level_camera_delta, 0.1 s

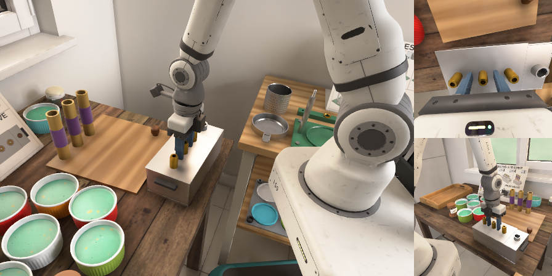R -14 494 574, -1 100 0, 37 0 93, 48. Base. Camera 561, 6 62 78, 100 -9 0

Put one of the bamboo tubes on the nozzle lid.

R498490501500498500500 B500500500
